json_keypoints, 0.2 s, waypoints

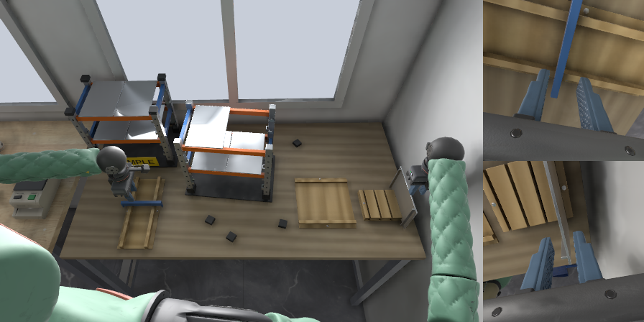R 652 -777 180, 1 -4 -100, 11 -99 4, 24. L 589 209 110, 0 0 -100, -100 -10 0, 32. Base. Camera 51 -285 1107, 58 9 -81, 11 -99 -3
{"right": {"points": [651.6, -772.1, 299.6, 650.0, -755.4, 178.8, 654.8, -798.7, 180.6]}, "left": {"points": [589.3, 208.6, 229.8, 563.1, 206.5, 109.9, 615.2, 211.7, 109.8]}, "base": [0.0, 0.0, 0.000]}

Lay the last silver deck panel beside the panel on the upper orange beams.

{"right": {"points": [681.0, -769.0, 279.3, 679.7, -752.5, 158.5, 684.8, -795.7, 160.4]}, "left": {"points": [589.9, 209.3, 229.7, 563.0, 207.3, 109.9, 615.2, 211.9, 109.6]}, "base": [0.1, 0.0, 0.001]}
